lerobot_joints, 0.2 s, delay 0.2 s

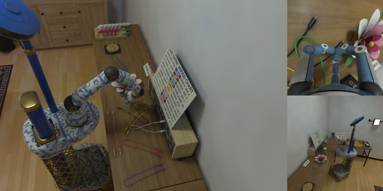R joints 15 47 7 101 36 51 -78, 500 61 65, -10 56 -82, 77 56 28, 1, tips 0 -9 133, 6 3 129, -7 6 133. Torso joints 581. Base. Camera -65 -997 1430, 38 56 -74, 86 -52 5
{"j1.pos": 14.9, "j2.pos": 46.7, "j3.pos": 6.9, "j4.pos": 101.3, "j5.pos": 35.8, "j6.pos": 51.1, "j7.pos": -77.8, "grip.pos": 1, "thumb_x.pos": 0.0, "thumb_y.pos": -8.9, "thumb_z.pos": 132.8, "index_x.pos": 6.1, "index_y.pos": 3.4, "index_z.pos": 129.5, "middle_x.pos": -7.2, "middle_y.pos": 6.5, "middle_z.pos": 133.4, "t1.pos": 581.0, "forward.pos": 0.0, "left.pos": 0.0, "turn_left.pos": 0.0}

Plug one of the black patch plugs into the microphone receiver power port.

{"j1.pos": 14.8, "j2.pos": 41.5, "j3.pos": 6.7, "j4.pos": 101.9, "j5.pos": 34.6, "j6.pos": 55.2, "j7.pos": -74.7, "grip.pos": 0, "thumb_x.pos": 0.0, "thumb_y.pos": -1.7, "thumb_z.pos": 127.6, "index_x.pos": 1.4, "index_y.pos": 0.5, "index_z.pos": 126.4, "middle_x.pos": 2.2, "middle_y.pos": -1.2, "middle_z.pos": 125.2, "t1.pos": 580.9, "forward.pos": 0.0, "left.pos": 0.0, "turn_left.pos": 0.0}
